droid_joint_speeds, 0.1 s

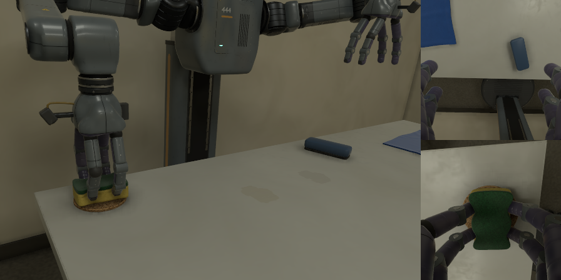R joints 46 96 -60 90 -86 75 -3, 486 -590 36, 0 -1 -100, -100 5 0, 43, tips 22 -30 176, 22 32 177, -22 32 177, -22 -32 177. L joints 109 59 -92 103 -77 102 -45, 534 197 281, 0 0 -100, 0 -100 0, 151, tips 22 88 176, 22 -88 176, -22 -88 176, -22 88 176. Torso joints 526. Camera 1080 -764 333, -77 56 -32, 57 82 6

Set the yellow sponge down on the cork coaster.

[0.00, 0.00, 0.00, 0.00, 0.00, 0.00, 0.00, 0.74, 0.000, -0.040, 0.005, 0.000, 0.042, 0.005, 0.000, 0.040, 0.005, 0.000, -0.038, 0.005, 0.00, 0.00, 0.00, 0.00, 0.00, 0.00, 0.00, 0.00, 0.000, 0.000, 0.000, 0.000, 0.000, 0.000, 0.000, 0.000, 0.000, 0.000, 0.000, 0.000, 0.000]
